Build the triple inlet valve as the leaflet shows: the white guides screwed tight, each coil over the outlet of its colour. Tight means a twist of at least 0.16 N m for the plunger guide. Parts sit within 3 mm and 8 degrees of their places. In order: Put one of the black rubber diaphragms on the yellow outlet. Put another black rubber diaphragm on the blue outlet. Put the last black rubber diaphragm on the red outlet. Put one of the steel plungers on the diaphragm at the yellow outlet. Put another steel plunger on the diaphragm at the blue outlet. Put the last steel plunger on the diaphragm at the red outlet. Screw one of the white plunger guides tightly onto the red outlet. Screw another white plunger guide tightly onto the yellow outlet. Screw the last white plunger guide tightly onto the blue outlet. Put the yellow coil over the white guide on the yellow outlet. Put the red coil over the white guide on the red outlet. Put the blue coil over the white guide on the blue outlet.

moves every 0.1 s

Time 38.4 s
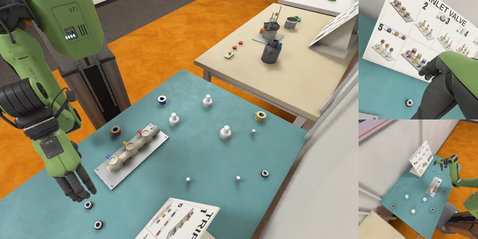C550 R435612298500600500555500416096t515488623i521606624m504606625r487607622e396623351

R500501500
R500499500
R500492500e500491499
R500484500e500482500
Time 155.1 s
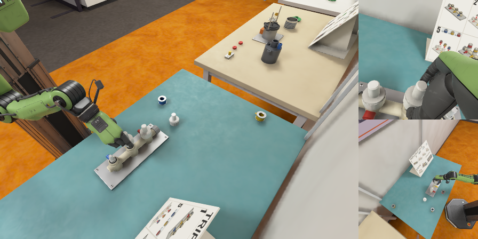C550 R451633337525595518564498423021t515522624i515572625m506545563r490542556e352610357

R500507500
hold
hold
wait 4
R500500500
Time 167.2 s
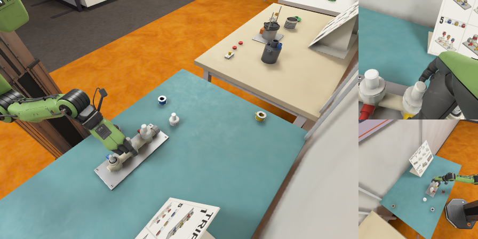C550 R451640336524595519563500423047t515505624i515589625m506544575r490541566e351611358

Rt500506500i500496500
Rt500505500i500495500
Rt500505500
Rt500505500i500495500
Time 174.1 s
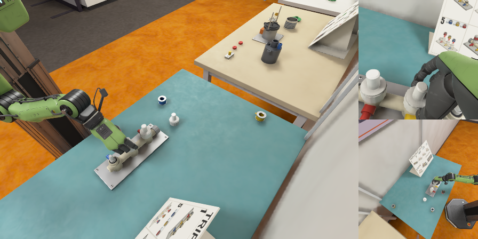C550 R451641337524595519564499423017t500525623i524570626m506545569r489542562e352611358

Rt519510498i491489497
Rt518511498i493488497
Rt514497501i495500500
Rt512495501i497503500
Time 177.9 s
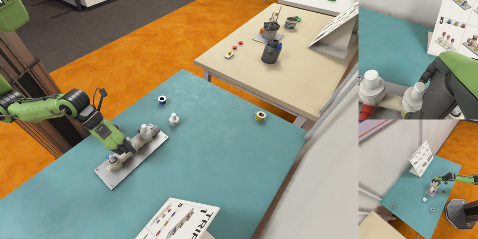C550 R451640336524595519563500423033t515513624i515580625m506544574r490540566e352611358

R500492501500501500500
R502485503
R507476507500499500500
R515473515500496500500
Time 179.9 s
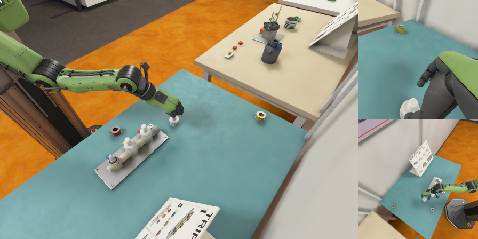C550 R489638373513595528591500458034t515513624i515580625m506544574r490540566e388596378

R500507500
R501513499
R501520499500501500500
R501525499
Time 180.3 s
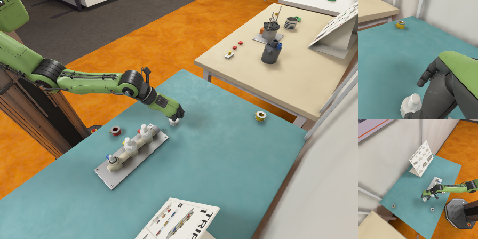C550 R490644373513595528590500457034t515513624i515580625m506544574r490540566e388596378

R500525500
R500521500
R500515500
R500510499
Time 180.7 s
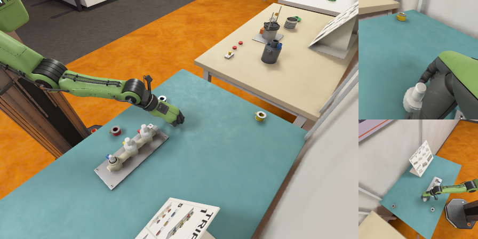C550 R490652373513595528590500457034t515513624i515580625m506544574r490540566e389595377

R500505499
hold
hold
R500502500t500504500i500496500
Rt500505500i500495500
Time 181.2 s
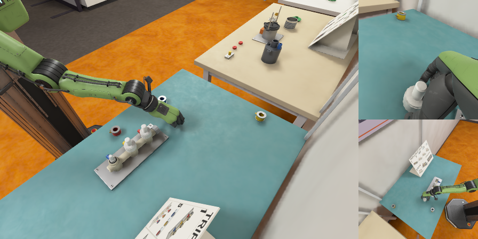C550 R490653373513595528590500457032t515514624i515579625m506544574r490540566e389595377

R500501500i500495500
Rt500504500i500495500
Ri500495500
Rt500503501i500495500
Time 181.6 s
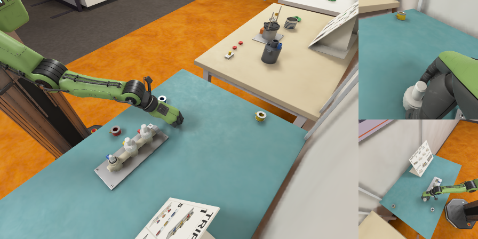C550 R490653373513595528590500457024t515519624i515573626m506544574r490540566e389595377

Rt500499501i500499500
Rt500506499i500493499m500500499r500500499
Rt501513497i502487497m500500497r500500497
Rt501517496i502483496
R500500500m500500497r500500497
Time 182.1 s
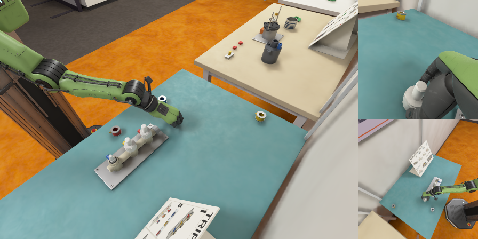C550 R490653373513595528590500457022t515521624i515571625m506544572r490540563e389595377

R500494500t501518496i502482495m500500497r500500497
R500485500m500500497r500500497
R500472500m500500497r500500497
R499460498
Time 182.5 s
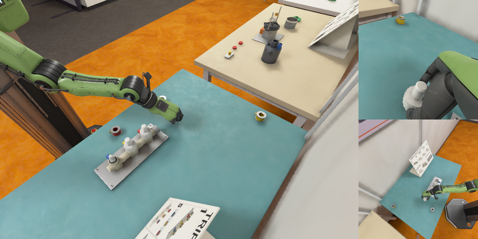C550 R490646373513595528590500457022t515521624i515571625m506544568r490540560e388596378

R494454493500501500500i502483496m500500497r500501498
R487455487500503500500
R478463478500506501500m500500497r500501498
R471473469500509501500
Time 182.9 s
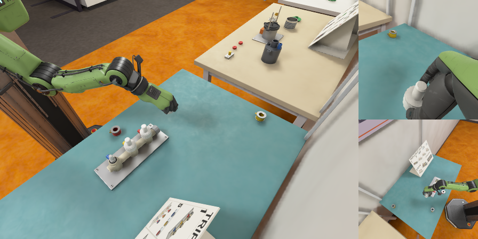C550 R484626367515595527588500452021t515521624i515571625m506544565r490541557e384599376

R467487464500512501500
R465496461500514500500m500501499r500502499
R464501461500514500500
R463503460500515501500
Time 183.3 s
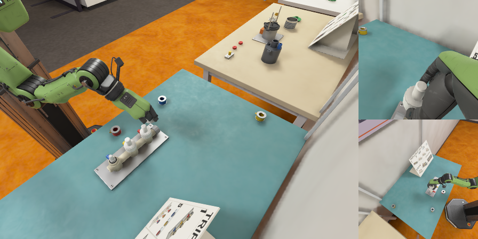C550 R471622354520595525579500438022t515521624i515571625m506544563r490543556e372606367

R463504460500516501500
R463504460500516500500
R464504461500517500500
R464505461500517501500
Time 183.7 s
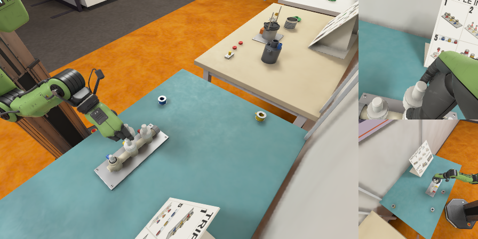C550 R452624335525595519559500419022t515521624i515571625m506545563r490543556e357609355

R467508464500516501500
R472512470500513500500
R482518480500508500500
R492522490
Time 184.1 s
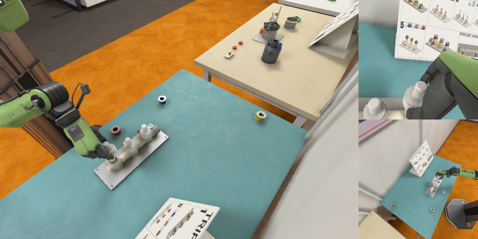C550 R440629323528595514542500409022t515521624i515571625m506545563r490543556e345608346

R497521497499499501500
R499516499499498501500
R500508500
hold
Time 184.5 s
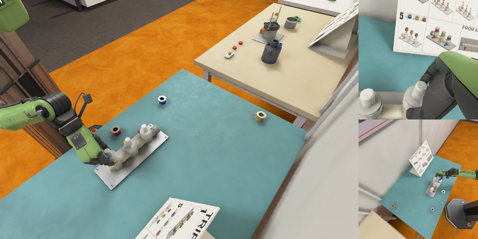C550 R439635322527595514544500410022t515521624i515571625m506545563r490543556e343608346

hold
R500502501
R500502502499498500500
R500503502499497500500
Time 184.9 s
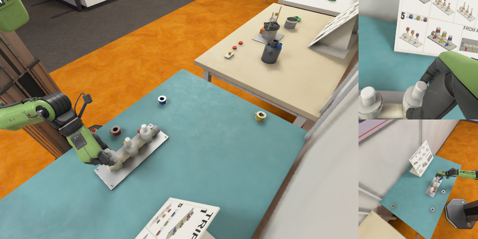C550 R439635322527595513546500411022t515521624i515571625m506545563r490543556e342608347

R500505502
R500506501500499500500
R500506501
R500506500500499500500
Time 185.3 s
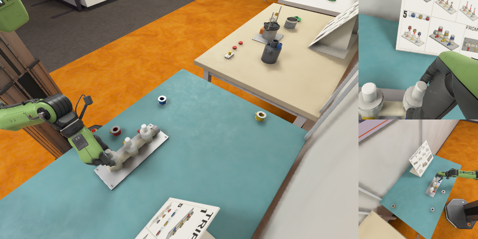C550 R439637323527595514547499412022t515521624i515571625m506545563r490543556e342609347

R500507500
R500506500
R500505501500499500500
R500505501
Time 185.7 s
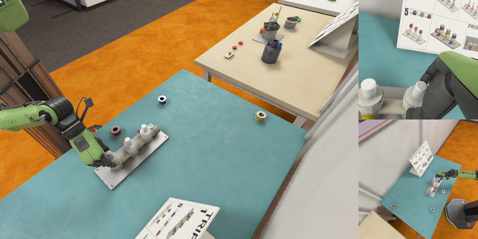C550 R439640322527595514548499412022t515521624i515571625m506545563r490543556e341609348

R500505500
hold
R500502501
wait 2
R501502500499499501500t501508499i501491499
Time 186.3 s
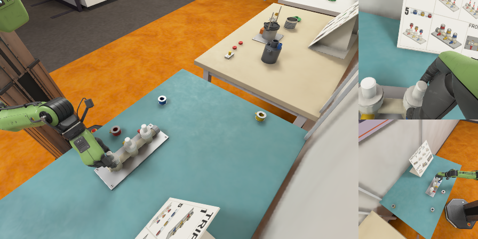C550 R439640322527595514548499412022t515521624i515571625m506545563r490543556e341609348

R501502500499498503500t500501500i500499500
R502502500498497503500t500499500i500502500
R503502499498497503500t500498500i500503500
R503501499498497503500t500497500i500504500
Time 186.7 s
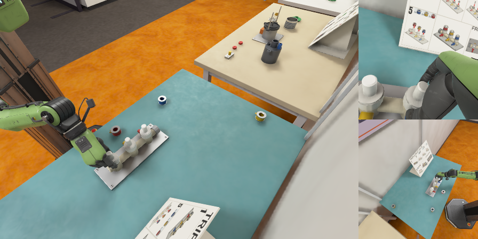C550 R439640322522597512552499414026t515518624i515573626m506545563r490543556e343609348

R503500498498497503500t500493500i500508500m500499503r500499502
R503500498498497503500t500484500i500515500m500499506r500498506
R503501498498497504500t500482500i500514500m500500506r500497507
R503501498498497504500t500491500m500500503r500498506
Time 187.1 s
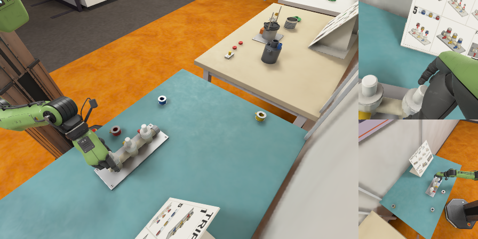C550 R440640321516598511555500417048t515503625i515588626m506544568r490541561e346608348

R503500499498497503500t500499500m500500506r500499504
R503500499498497503500r500500503
R505500498498497503500
R514500496499497501500
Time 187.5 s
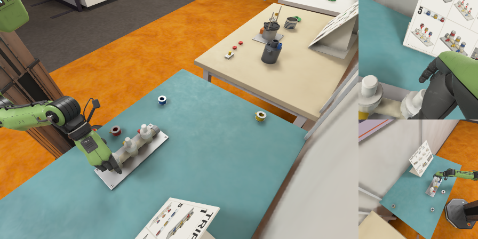C550 R441640320511599509559500419050t515502625i515591626m506544574r490540566e349608348

R523501494
R523501490500500500500
R517501486500501500500t500507501
R508501480499504500500t497509501
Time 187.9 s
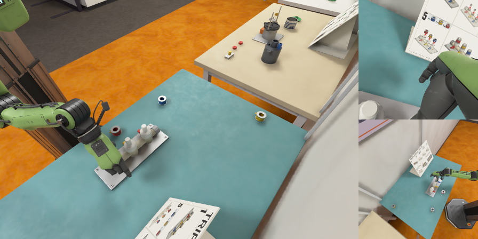C550 R450640317511599509560501420057t520495624i515591626m506544574r490540566e358605347

R498501477500506500500t494510501
R488502479500507500500t491509500
R481503485500507500500t488504500
R477503494500505500500t488499499
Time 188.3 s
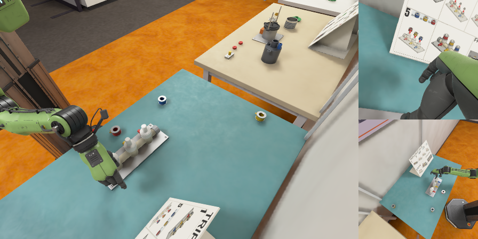C550 R447640308512599508551500414042t518511625i515591626m506544574r490540566e356604343

R478503504t491494499
R484503513500499501500t495491499
R491502518500496501500t499489499
R501501521500493500500t503490500
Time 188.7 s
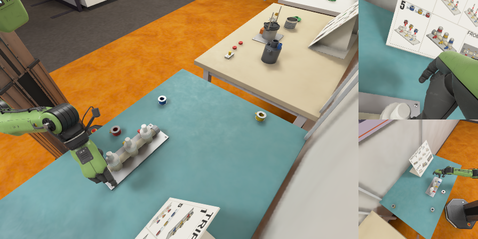C550 R440640311512599507550500413044t507509624i515591626m506544574r490540566e350606343

R510501521500492500500t505491500
R517501516500493499500t508494501
R521501508500495499500t511499501
R521500497t511504501
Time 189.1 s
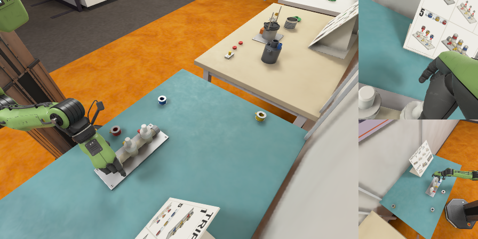C550 R446640318511599509560500420060t511492623i515591626m506544574r490540566e354607348

R518501488500501500500t508509501
R509501481500504500500t502510501
R499501478500507500500t498509501
R488502480500508500500t494507501
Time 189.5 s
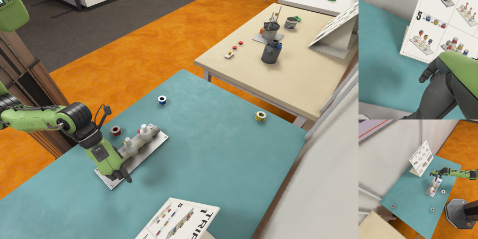C550 R451640312511599508556500417051t524502624i515591626m506544574r490540566e359604345

R480503485500507500500t492504500
R477503493499505500500t489499500
R477504503t488494499
R482504513500499501500t490489499
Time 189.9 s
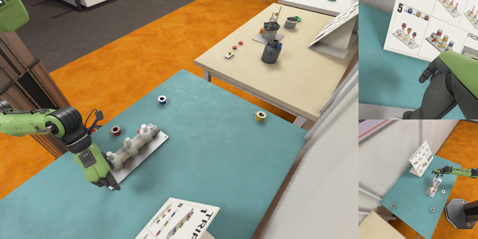C550 R443640308513599507549500413038t515514625i515591626m506544574r490540566e352605342

R490503520500496501500t495486499
R501501522500493500500t500486499
R510501521500492500500t504489500
R518501516500492500500t508493500
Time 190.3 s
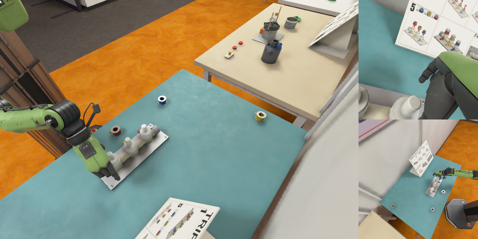C550 R442641316511599508557501418054t506498623i515591626m506544574r490540566e350607346

R523501510500494499500t510498501
R522500499t510503501
R519500488500501500500t507506501
R510501479500505500500t502508501
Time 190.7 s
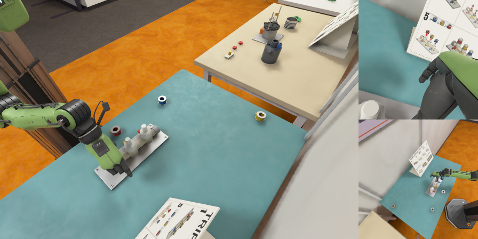C550 R451640317511599509561501420057t519495624i515591626m506544574r490540566e358605348

R500501474500508500500t499508501
R487502476500509500500t496506500
R478502481499509500500t493504500
R473502492500507500500t491501500
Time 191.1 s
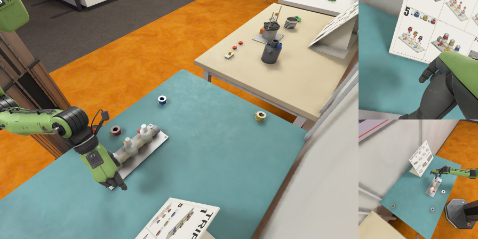C550 R447640307512599507550500413046t521507624i515591626m506544574r490540566e357603343

R473502503t491498500
R480502515500498500500t493494499
R491502523500494500500t498493500
R503502525500491500500
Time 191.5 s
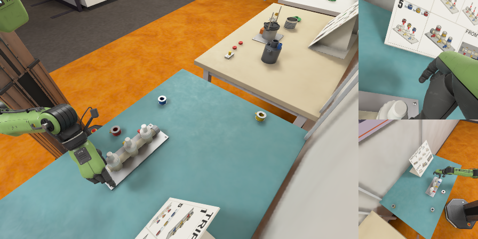C550 R439640312512599507551500414048t510505624i515591626m506544574r490540566e348606343

R511502523500491500500t504496500
R510501514500494500500t505498500
Rt507500500
R502500501t507503501
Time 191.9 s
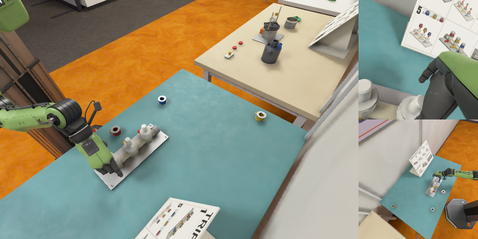C550 R442641318511599508559500419055t513498624i515591626m506544574r490540566e350607347

Rt505504501
R502501500t503505501
R511502502500498500500
R520502503500496500500t502506501
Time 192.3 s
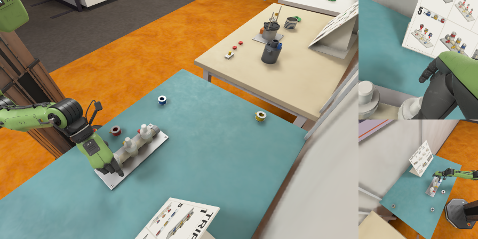C550 R444641319511599508560500420055t516497624i515591626m506544574r490540566e352607348

R523501497t502508501
R519501487500501500500t500509501
R509501479500505500500t498509500
R499502474500507500500
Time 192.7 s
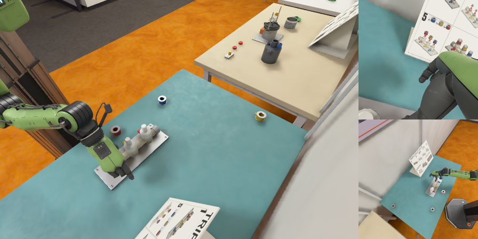C550 R451640314511599509559500419048t520505625i515591626m506544574r490540566e359604346

R488502476500509500500t495503500
R479501482500509500500t495499500
R475501493500507500500t496497500
R475501503500504500500t498496500
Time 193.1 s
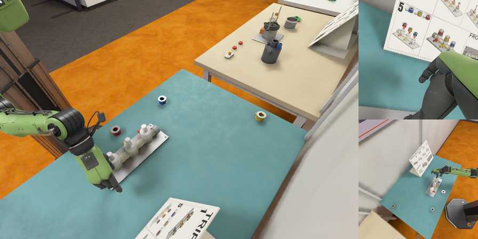C550 R444641307512599507548500412043t514509625i515591626m506544574r490540566e354604342

R481501514501501498500t500494500
R490501521502499497500t501493500
R501502522503498496500t502494499
R508502521503499495500t504494499
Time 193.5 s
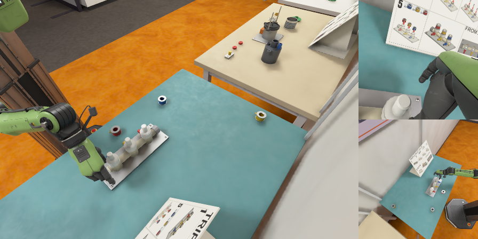C550 R438641313515598509548500412048t510505625i515591626m506544574r490540566e346607344

R507501516504501494500t506497500
R501501510503503494500t506500500
R496501509503503495500
R494501509503502496500t500502501
